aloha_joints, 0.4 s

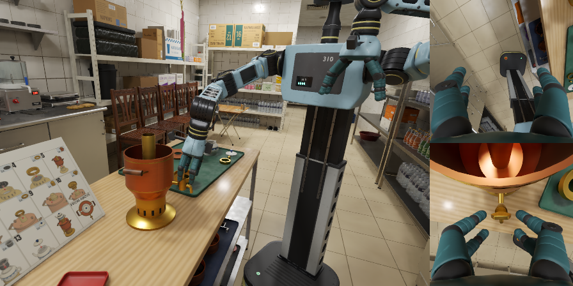R joints 68 15 -76 52 -123 83 2, 610 -157 175, 11 -16 -98, -82 -58 0, 47, tips 19 -32 131, 19 31 131, -19 31 131, -19 -31 131. L joints 124 59 -97 123 -63 99 -25, 362 196 464, 0 0 -100, 0 -100 0, 112, tips 19 66 131, 19 -66 131, -19 -66 131, -19 66 131. Torso joints 850. Base. Camera 1055 381 510, -69 -66 -31, -70 71 5
[2.159, 1.028, -1.693, 2.150, -1.107, 1.723, -0.430, 1.00, 0.019, 0.066, 0.131, 0.019, -0.066, 0.131, -0.019, -0.066, 0.131, -0.019, 0.066, 0.131, 1.179, 0.255, -1.325, 0.910, -2.153, 1.450, 0.040, 0.42, 0.019, -0.032, 0.131, 0.019, 0.031, 0.131, -0.019, 0.031, 0.131, -0.019, -0.031, 0.131, 0.850, 0.000, 0.000, 0.000]

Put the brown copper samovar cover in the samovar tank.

[2.159, 1.028, -1.693, 2.151, -1.107, 1.723, -0.429, 1.00, 0.019, 0.066, 0.131, 0.019, -0.066, 0.131, -0.019, -0.066, 0.131, -0.019, 0.066, 0.131, 1.258, 0.350, -1.287, 1.088, -2.104, 1.596, 0.074, 0.42, 0.019, -0.032, 0.131, 0.019, 0.032, 0.131, -0.019, 0.031, 0.131, -0.019, -0.030, 0.131, 0.850, 0.000, 0.000, 0.000]
